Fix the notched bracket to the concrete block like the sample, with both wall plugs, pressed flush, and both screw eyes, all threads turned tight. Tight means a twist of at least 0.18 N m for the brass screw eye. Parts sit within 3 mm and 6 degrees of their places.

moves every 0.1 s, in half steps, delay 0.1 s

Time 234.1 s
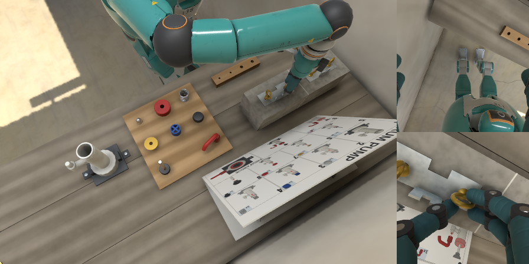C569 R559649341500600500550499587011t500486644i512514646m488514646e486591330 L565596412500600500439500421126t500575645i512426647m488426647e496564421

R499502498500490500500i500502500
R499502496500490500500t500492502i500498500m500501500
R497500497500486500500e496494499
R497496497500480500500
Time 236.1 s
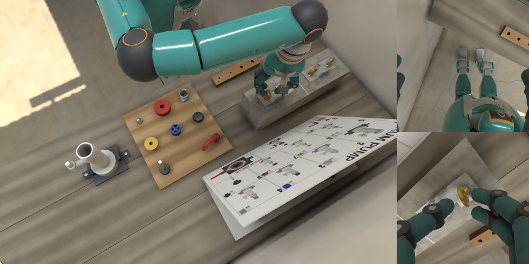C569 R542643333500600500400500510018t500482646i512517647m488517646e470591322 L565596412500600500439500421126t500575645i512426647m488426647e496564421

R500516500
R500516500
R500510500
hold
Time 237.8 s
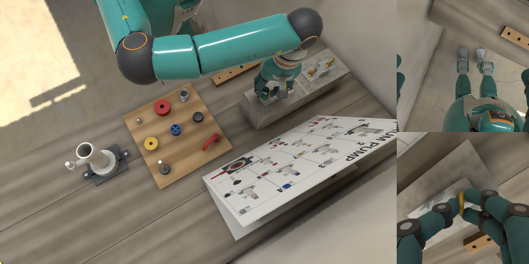C569 R542646333500600500400500506000t500491646i512509647m488505645e469593322 L565596412500600500439500421126t500575645i512426647m488426647e496564421

hold
hold
R500496500
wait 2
R502496499500546500500
R502496501500592500500
R502496501500610500500e501488502
R502496499500612500500
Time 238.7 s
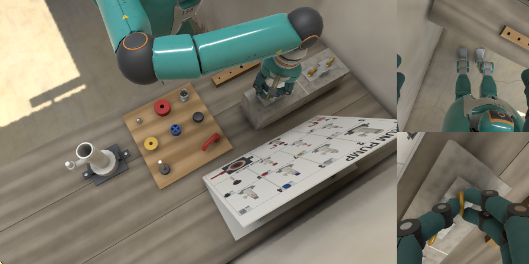C569 R542646333500600500417500556000t500491646i512509647m488506645e469592322 L565596412500600500439500421126t500575645i512426647m488426647e496564421

R502496499500612500500
R502496499500612500500e499488502
R502496499500612500500
R501496498500612500500
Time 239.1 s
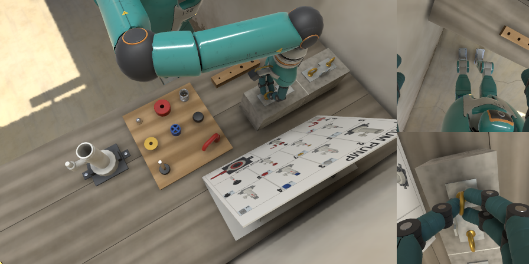C569 R542646333500600500475500597000t500491646i512509647m488506645e469591322 L565596412500600500439500421126t500575645i512426647m488426647e496564421

R501496498500612500500e501492502
R501496498500612500500
R501496498502612499500e497484503
R501496498502612499500
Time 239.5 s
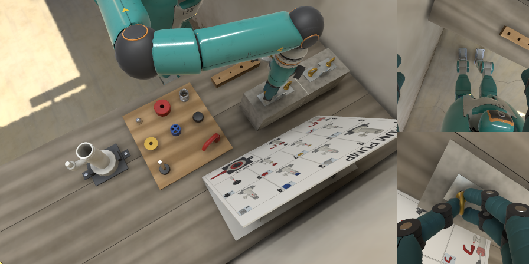C569 R543646333500600500562500578000t500491646i512509647m488506645e470588323 L565596412500600500439500421126t500575645i512426647m488426647e496564421

R499496498500612500500
R499496498500612500500
R499496498501612502500e499484504
R499496498501612502500
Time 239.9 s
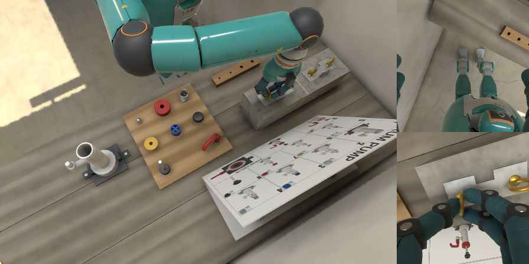C569 R543646333501600500598499517000t500491646i512509647m488506645e469587323 L565596412500600500439500421126t500575645i512426647m488426647e496564421

R499496498500612500500
R499496498500610500500
R498496499500612500500e501486504
R498496499500612500500
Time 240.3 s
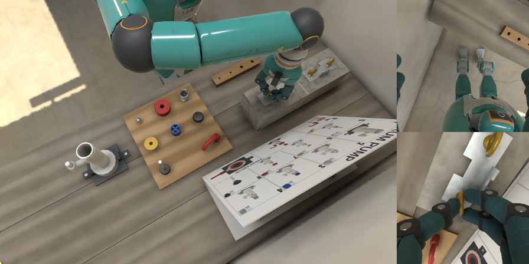C569 R543646333500600500580500440000t500491646i512509647m488505645e469585324 L565596412500600500439500421126t500575645i512426647m488426647e496564421

R498496501500612500500
R498496501502612499500e499484504
R498496501502612499500
R498496501501612502500
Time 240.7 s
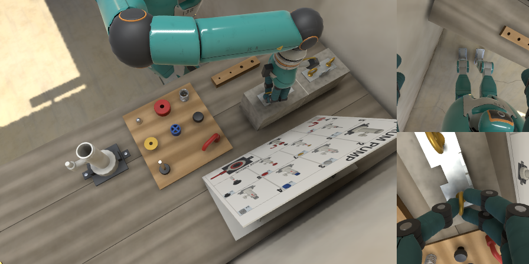C569 R543646333501600500509500400000t500491646i512509647m488505645e469582324 L565596412500600500439500421126t500575645i512426647m488426647e496564421

R500496500501610502500t500500499i500499500m500498499
R500496500500610500500i500498500e500482506
R501496502500612500500t500501498m500496498
R501498502500604500500t500504497i500499500m500493496
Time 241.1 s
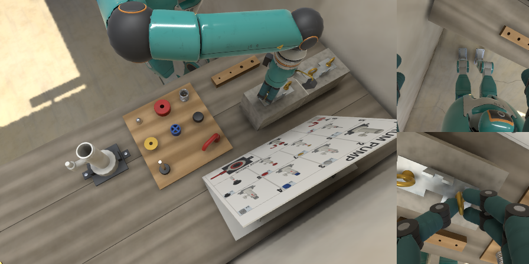C569 R542646333500600500433500426003t500488646i512508647m488507646e469580325 L565596412500600500439500421126t500575645i512426647m488426647e496564421

R501502502500564500500t500507497i500501500m500490495
R500500500500524500500t500509497m500487494
hold
hold
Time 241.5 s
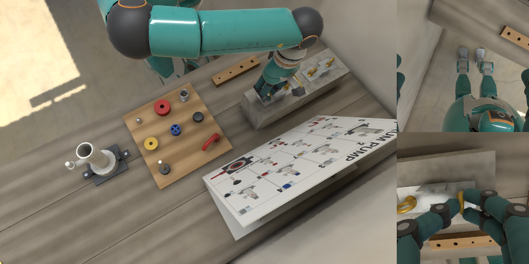C569 R542646333500600500410500457000t500490645i512509647m488506645e469578326 L565596412500600500439500421126t500575645i512426647m488426647e496564421

R500496500t500501500m500498500
R500494500m500499500
R500490500500490500500t500499500i500501500m500501500
R500488500500478500500t500498499i500502500m500502499
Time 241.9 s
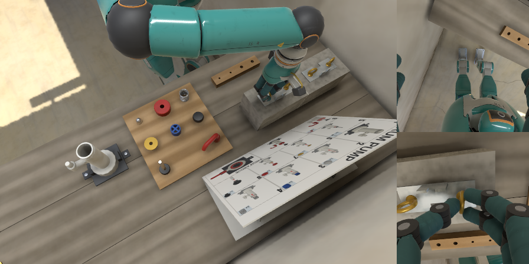C569 R542646333500600500410500456002t500489646i512509647m488507646e470578326 L565596412500600500439500421126t500575645i512426647m488426647e496564421

R500490500500468500500t500497499i500504500m500503499
R500492500500458500500t500496500i500505500m500505500
R500496500500434500500t500495500i500506500m500507501e498502499
R500498500500410500500m500506502
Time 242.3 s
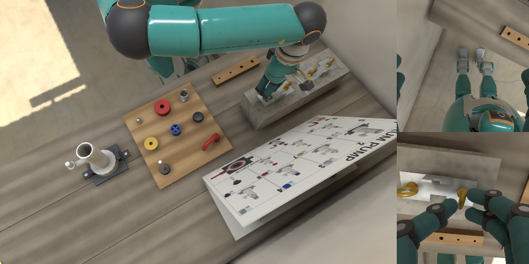C569 R542643333500600500426500433010t500485646i512513647m488510645e469578326 L565596412500600500439500421126t500575645i512426647m488426647e496564421

R500500500500398500500m500505502
R500500500500396500500t500499500m500503501e499510496
R500500500500396500500
R500500500500396500500
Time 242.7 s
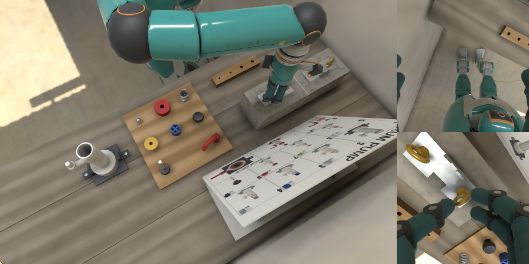C569 R542643333500600500491500400017t500482645i512517647m488516647e469580325 L565596412500600500439500421126t500575645i512426647m488426647e496564421

R500500500500394500500e497508497
R498500501500394500500
R500498500500396500500
R500500500500396500500
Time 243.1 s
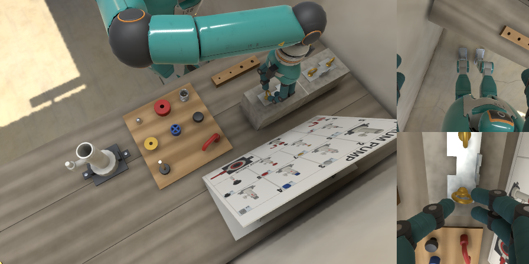C569 R542643333500600500564500423017t500482645i512517647m488516647e469582324 L565596412500600500439500421126t500575645i512426647m488426647e496564421

R500502500499394498500e499510496
R500500500500394500500
R500500500500396500500e502504499
R501500502500396500500
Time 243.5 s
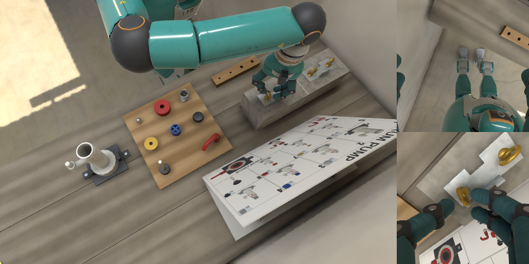C569 R542643333500600500600500500017t500482645i512517647m488516647e469585323 L565596412500600500439500421126t500575645i512426647m488426647e496564421

R500500500499394498500
R500502500500394500500
R500500500500396500500e499508498
R500500500500396500500
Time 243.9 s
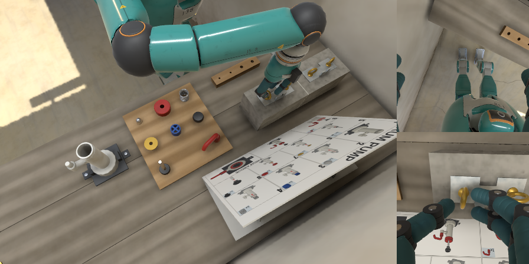C569 R542644333500600500578500563017t500482645i512517647m488516647e469587323 L565596412500600500439500421126t500575645i512426647m488426647e496564421

R500498500499396498500
R500500500499396498500e502502499
R500500500498394501500
R500500500498394501500
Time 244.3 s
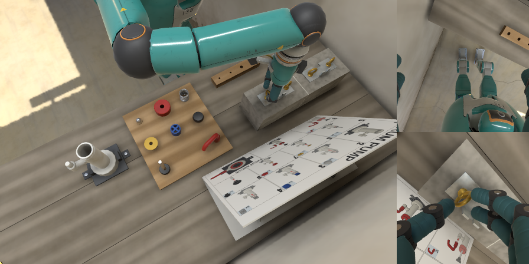C569 R542643333500600500511500599017t500482645i512517647m488516647e469589322 L565596412500600500439500421126t500575645i512426647m488426647e496564421

R500500500500396500500
R500500500499396498500e498502499
R500500500499396498500
R500500500500396500500
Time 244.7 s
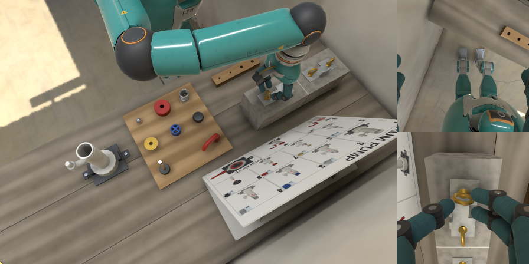C569 R542643333500600500438500579017t500482645i512517647m488516647e469590322 L565596412500600500439500421126t500575645i512426647m488426647e496564421

R500502500500394500500
R500502500499398498500e499506498
R501510502499422498500
R500518500500450500500
